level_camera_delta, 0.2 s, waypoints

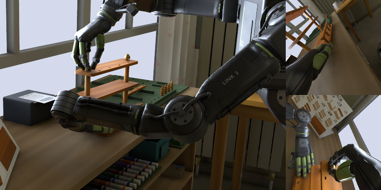R -139 271 1314, 0 100 1, -86 1 -51, 6, tips 16 37 123, 25 54 125, 6 61 126, -10 40 60, -21 39 54. L -116 492 1202, 4 98 21, -25 21 -95, 30, tips 56 -104 74, 27 -143 97, 4 -155 100, -18 -144 98, -40 -123 85. Base. Camera 469, 2 26 97, 100 -6 0

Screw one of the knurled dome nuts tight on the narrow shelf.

R499500501500500500506t500495500i500504499m501504499r500500501l500500501 L501511496493500500485t500500501i499505505m500513513r500505505l500500499 B500500500
